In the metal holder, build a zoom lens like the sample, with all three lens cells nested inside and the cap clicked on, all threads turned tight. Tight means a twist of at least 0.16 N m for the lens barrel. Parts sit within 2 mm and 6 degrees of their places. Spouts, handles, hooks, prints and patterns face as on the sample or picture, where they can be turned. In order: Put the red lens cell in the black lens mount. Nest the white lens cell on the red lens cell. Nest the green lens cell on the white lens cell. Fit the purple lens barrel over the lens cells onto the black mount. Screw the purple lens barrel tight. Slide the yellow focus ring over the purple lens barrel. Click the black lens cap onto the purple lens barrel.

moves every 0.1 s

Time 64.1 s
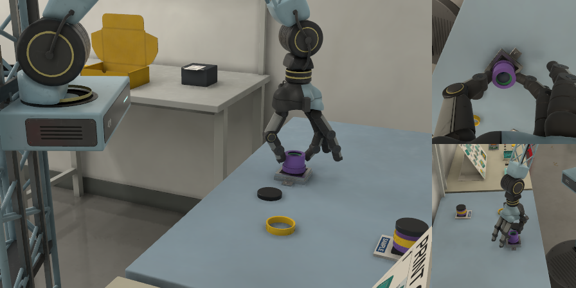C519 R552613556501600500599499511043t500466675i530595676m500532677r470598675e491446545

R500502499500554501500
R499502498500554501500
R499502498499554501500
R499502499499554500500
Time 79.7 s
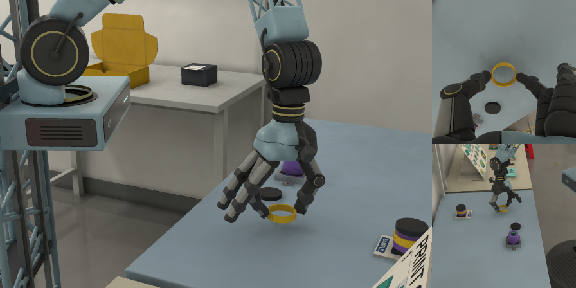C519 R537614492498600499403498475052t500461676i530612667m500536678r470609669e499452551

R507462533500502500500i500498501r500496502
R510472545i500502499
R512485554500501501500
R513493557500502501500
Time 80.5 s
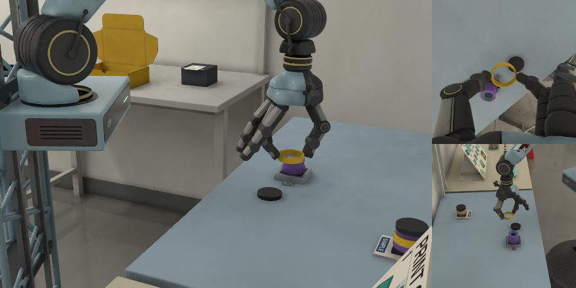C519 R546601533498600499402498480052t500461676i530612668m500536678r470605671e481448578

R512503554
R511504550500501500500
R508506538501501499500
R505507524501501499500
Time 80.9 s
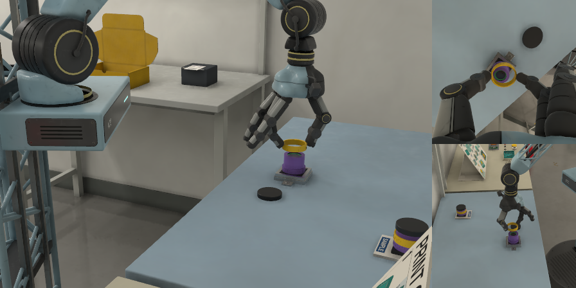C519 R551602553498600499402498482052t500461676i530612668m500536678r470605671e478451589

R503507512
R502505505
R500503501
hold
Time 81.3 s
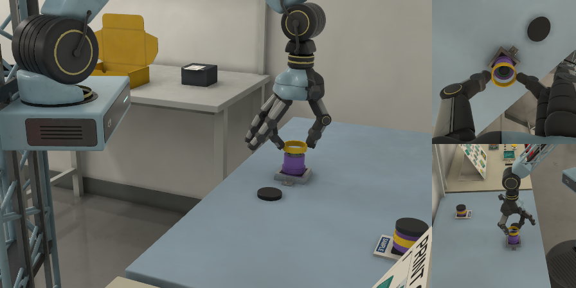C519 R552605557498600499401498483052t500461676i530612668m500536678r470605671e479453590

hold
R500500500
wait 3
R500502500
R500505500
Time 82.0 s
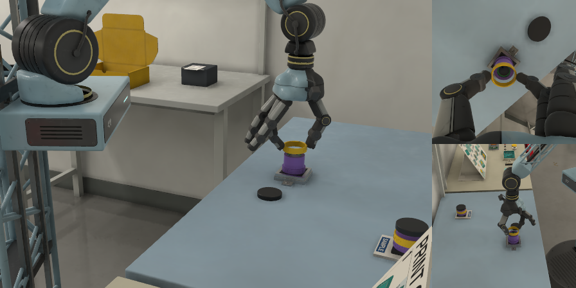C519 R552605557498600500402498483052t500461676i530612668m500536678r470605671e480453590

R500506500
R500505500
R500505500
R500506500
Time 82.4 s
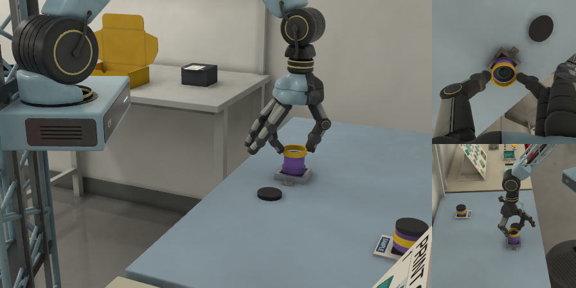C519 R552608557498600499402498483052t500461676i530612668m500536678r470605671e481454591

R500510499
R499513499
R500514499
R500512500
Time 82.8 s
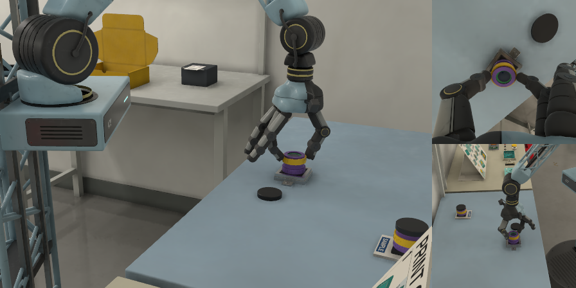C519 R552613556498600499401498483052t500461676i530612668m500536678r470605671e485456591

R500508500
R500505500
hold
hold
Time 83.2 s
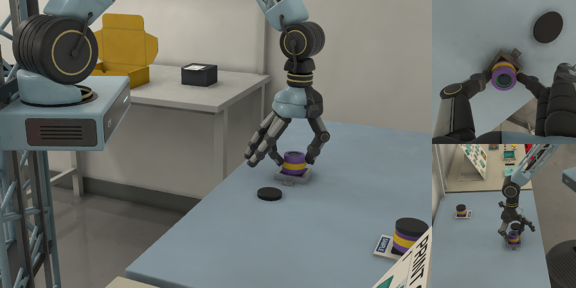C519 R552615557498600500402498483052t500461676i530612668m500536678r470605671e486458591

hold
Rt500503500i500503498m500494499
Rt500495503i500505497m500502502r500503498
Rt500477506i500505496m500518505r500510494
Rt500458503i500509492m500542503r500516489
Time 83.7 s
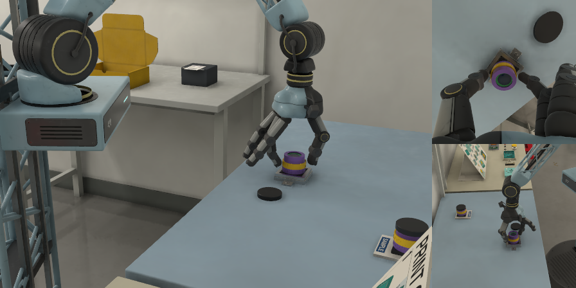C519 R552615557498600500402498483076t500448680i530615665m500548682r470612667e486458591

Rt500458499i500509492m500546499r500516488
Rt500469496i500509492m500530496
Rt500482495m500517495
Rt500493497
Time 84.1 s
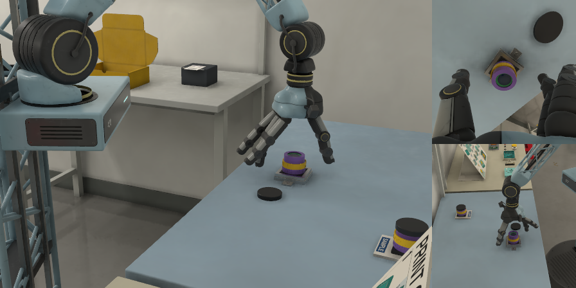C519 R552615557498600500402498483152t500411678i530619662m500588679r470624657e486458591

Rt500495498i500503497
R500498500t500499499i500505495m500499500
R500490500t500503499m500494500
R500479500t500507499m500491500
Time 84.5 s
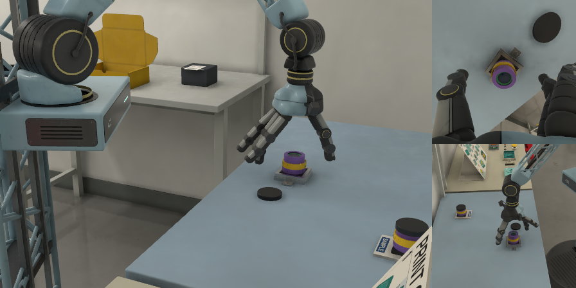C519 R552612557499600500401498483150t500412677i530619662m500585678r470624657e485457591

R499466500t500509499m500490500
R499456500t500510500m500490500
R500449500t500509500m500490500e467479495
R500446499t500508500m500490500e466479493
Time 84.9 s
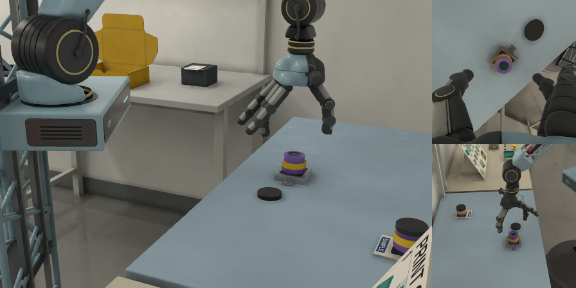C519 R551596557499600500402499483128t500422676i530619662m500574678r470624657e474448589

R497446495t500506500m500489500
R493448489t500506500m500489500
R487456478t500507500m500489500
R481467468t500508499m500489500
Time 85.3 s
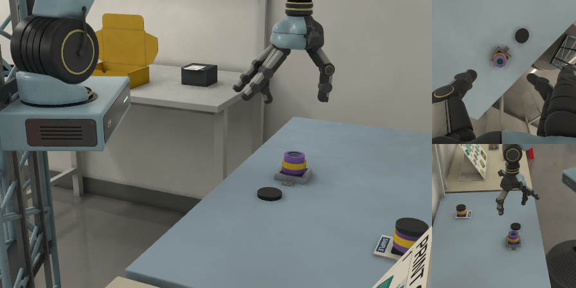C519 R548574550499600500401499483105t500431677i530619662m500559678r470624657e460439581

R476483459t500508499m500489500
R473499456t500508499m500488498
R476518460t500509500m500488493
R480533467t500509500m500489488
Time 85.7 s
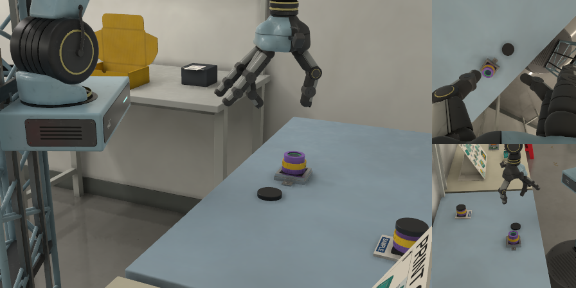C519 R537576533499600500402499483079t500440676i530619662m500543673r470625657e455433570

R487545478499501500500t500510500m500495492
R493551488t500510500m500498495
R496554494t500510496
R499554498t500510491
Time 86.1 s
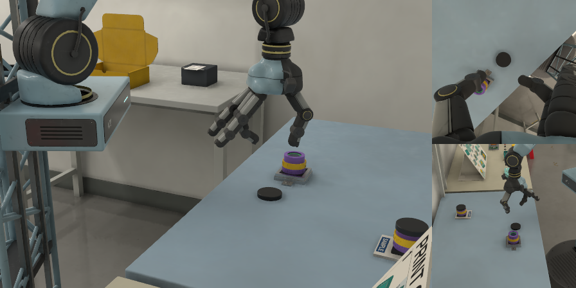C519 R534597529499600500401499483063t500452674i530619662m500539666r470625657e470440572

R499550499t500508492m500499499
R500545500t500502503i500504497m500495499r500496503
R500535500t500499500i500506495m500501500r500501500
R499524500t500502495m500501500r500501499
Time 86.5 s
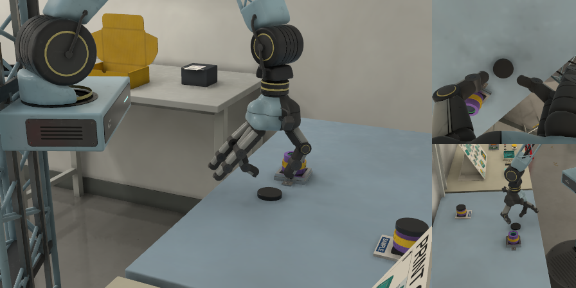C519 R534615529499600499401499483057t500457671i530623659m500537666r470623658e486449572

R499513500t500503497i500502498m500498500r500500501
R500507500t500500497i500501499m500501500r500501499
R500503500t500500497i500501499
Rt500500497r500501499
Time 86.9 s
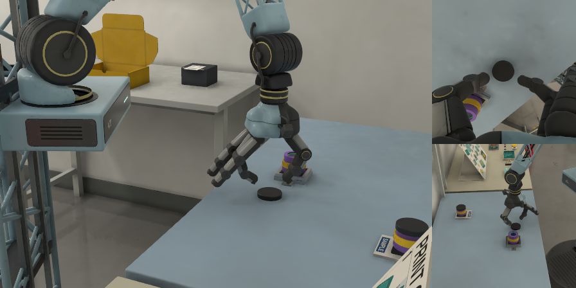C519 R534618529499600500401499483055t500459666i530624658m500538666r470624657e490451571

hold
R500500500t500500499
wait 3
R501505501
R501510501
R501514501
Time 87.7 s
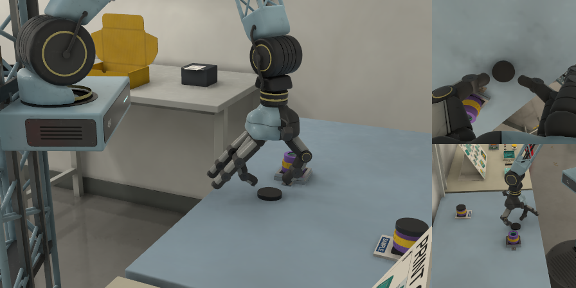C519 R534620529499600500401499483055t500459664i530624657m500538666r470625657e492452571

R500514500
R500513500
R500510500t500502497m500498497
R500506500t500505494m500495494
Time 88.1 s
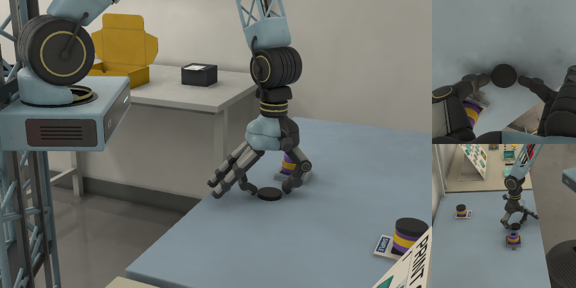C519 R535625529499600500401499483054t500460663i530624657m500538665r470625657e496455570

R500503500m500495495
Rm500495498
Rm500496500
R500500500t500501500m500499500
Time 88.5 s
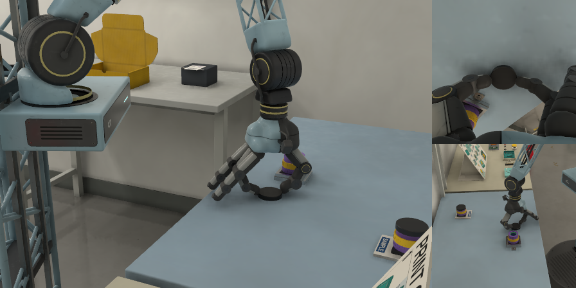C519 R535626529499600500401499483045t500464657i530624657m500533661r470625657e497455569

Rt500499504i500499500m500497499r500499501
Rt500502503i500496503m500494497r500495504
Ri500493506r500493506
R500499500t500503499i500495504m500494498r500493506
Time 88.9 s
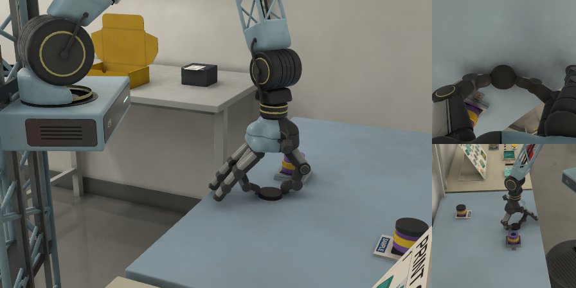C519 R535626529499600500401499483046t500463660i530621660m500532660r470621660e497455569

R500492500i500494505r500494505
R500482500t500504498i500494504r500494504
R501469503i500494504r500495503
R504462507t500505498i500494504m500493498r500495504
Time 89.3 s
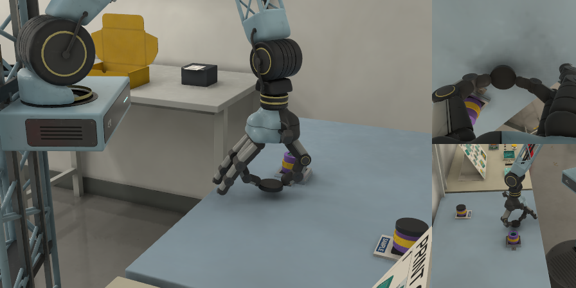C519 R535619530499600500401499483046t500463660i530613666m500532660r470613666e491451571

R511461517t500506498i500494504m500492498r500495504
R517467527t500506497i500494504m500491497r500493504
R522479537t500507497i500494504m500490497r500497502
R525491541i500494504r500497502
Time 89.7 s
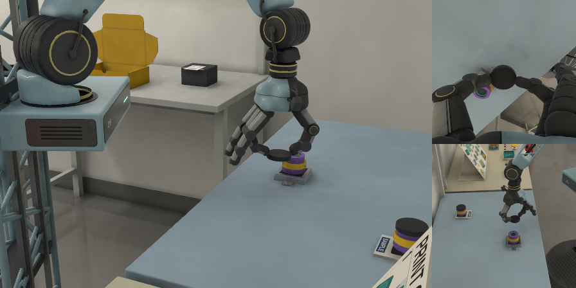C519 R541605540499600500401499484045t500463660i530606670m500532660r470606670e479447579

R525500540t500508496i500494503m500489496r500495503
R522504536i500495503m500488496r500495503
R515506527i500495502m500487496r500496502
R510507517i500495502r500496502
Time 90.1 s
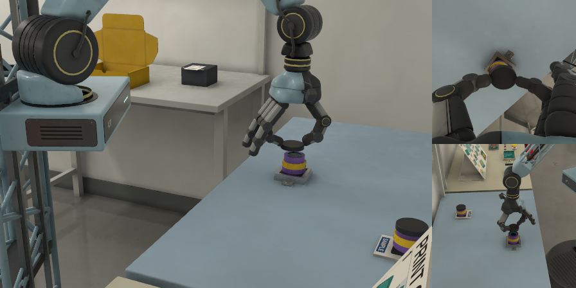C519 R550606554498600499401498484045t500463659i530600674m500532661r470602673e480452589

R506507508501500499500
R502506503t500508497i500497501r500496502
R500503501
R500501500
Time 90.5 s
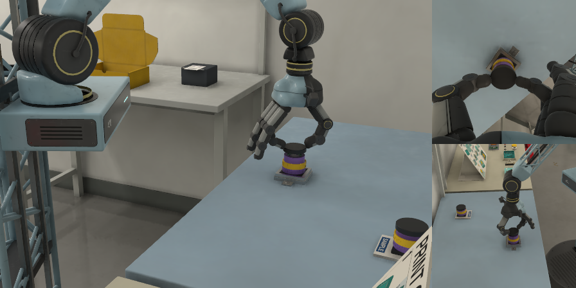C519 R551609557499600500401499484045t500463659i530595676m500532661r470598675e481454590

Rr500498501
hold
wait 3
R499502499t500513495i500502500m500481492r500500499
R499504499t500515494m500477490r500501499
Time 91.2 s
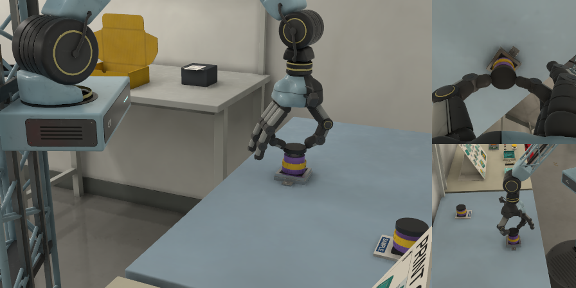C519 R551609557499600500401499484045t500463659i530596676m500532661r470596676e482454590

R500505500t500515493i500502499
R500504500t500516492m500476489
R500504500m500475489
R499504500t500517492i500499500m500474488r500499500
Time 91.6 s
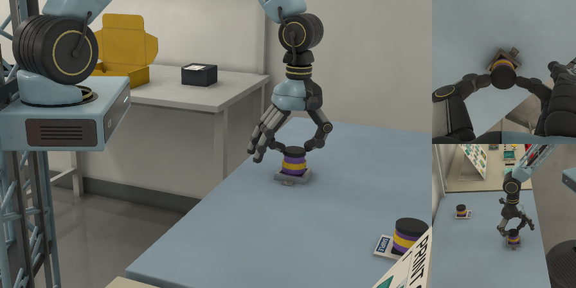C519 R551611556499600500401499484045t500463659i530597675m500532661r470597675e483455590

R500504500
R500504500
R500505500i500499501r500499501
R500505500
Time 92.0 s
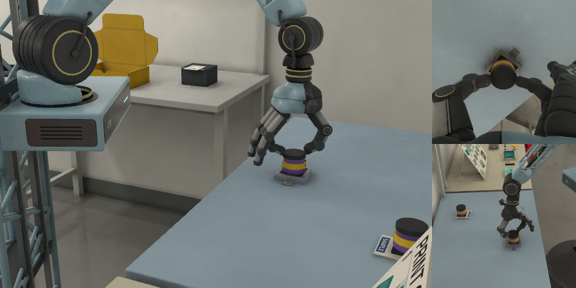C519 R551612557499600500401499484045t500463659i530596675m500532661r470596675e484455590

R499506500
R500509500
R500511500
R500512500t500517494i500499500m500472487r500499500
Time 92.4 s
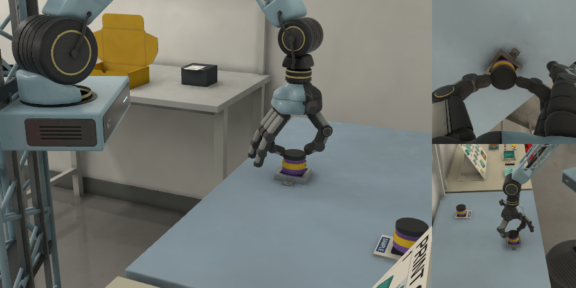C519 R551613557500600500401500484046t500463658i530595676m500533660r470595676e485456590

R499511500
hold
hold
R499508500t500509498m500485496
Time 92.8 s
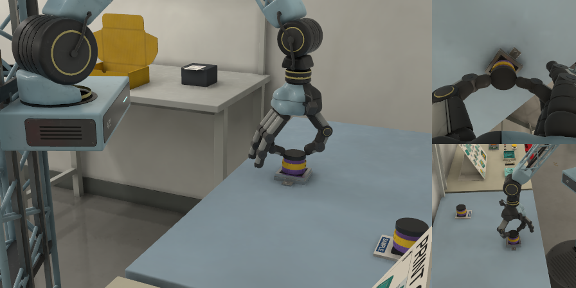C519 R551613557500600500401500484046t500463658i530594676m500533659r470594676e485456590

R499506500t500501500m500499500
R500504500t500500501m500500501
R500502500m500501501
R499501500t500499502m500501501
R499500500t500499503m500502502
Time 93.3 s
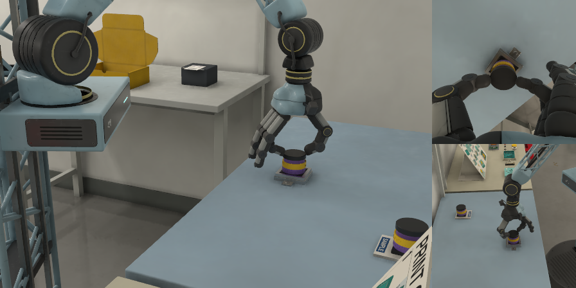C519 R551613557500600500401500484047t500462658i530594676m500533659r470594676e484456590

Rt500492510i500502499m500506509r500502499
R500499500t500492512i500514493m500510514r500515493
Rt500493513i500517491m500510514r500517491
R500496499t500497508i500520488r500516490
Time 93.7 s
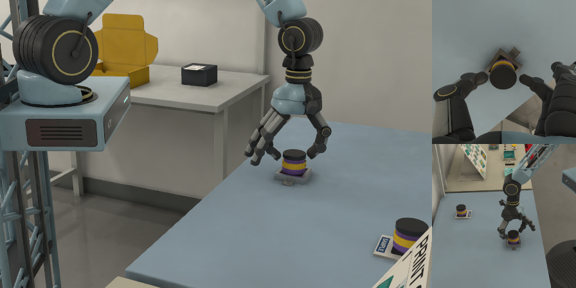C519 R551613557499600500401499484067t500454671i530606671m500544673r470606671e484456590

R500490499i500517488r500515490
R500480500t500500501i500512491r500513490
R500468501t500500499i500507494r500510492
R500459501i500504497
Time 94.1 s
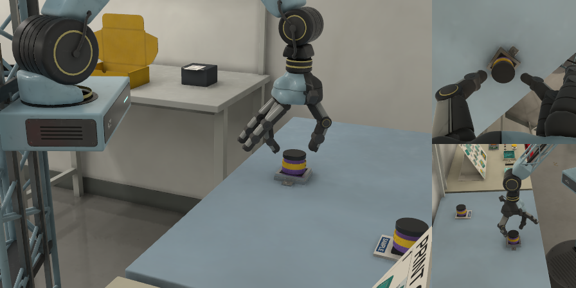C519 R551605557500600500401499483071t500452675i530622659m500546677r470622659e479452589

R500456500
R500459499e474484496
R500468500
R501478501
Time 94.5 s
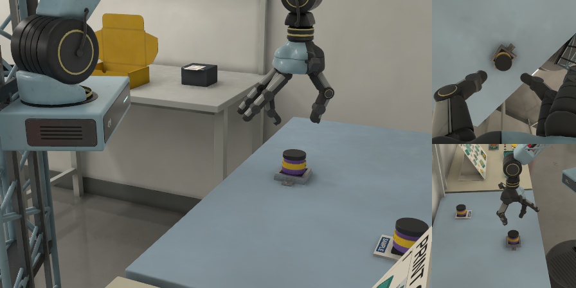C519 R551588557500600500401500484070t500452674i530625657m500546677r470624657e468444586

R501489500
R500495499
hold
hold
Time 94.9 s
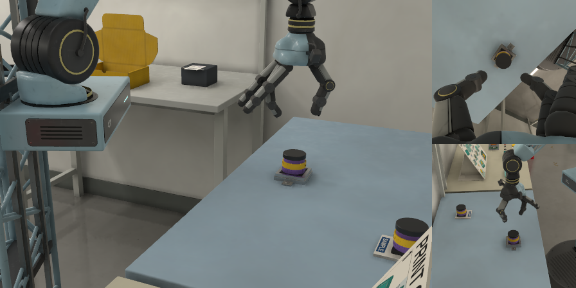C519 R551585556499600500401499484070t500452674i530625657m500546677r470624657e466443586

hold
hold
hold
hold
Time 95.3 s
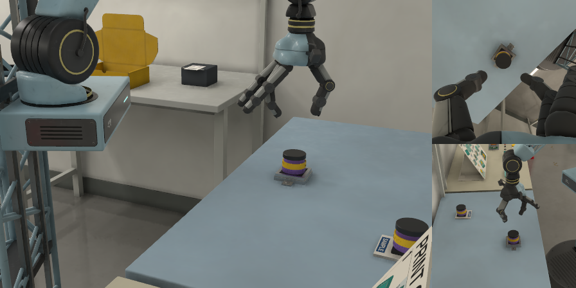C519 R551585556499600500401499484070t500452674i530625657m500546677r470624657e466443586

hold
hold
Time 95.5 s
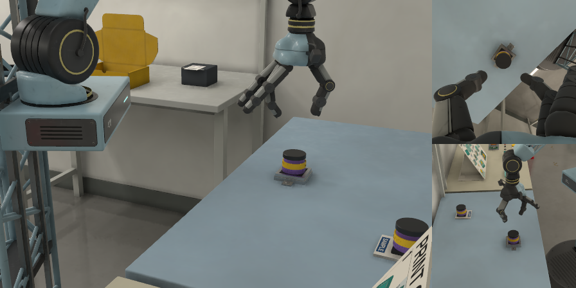C519 R551585556499600500401499484070t500452674i530625657m500546677r470624657e466443586

hold
hold
hold
hold
hold
hold
hold
hold
R500500500
hold
hold
hold
R500500500
done
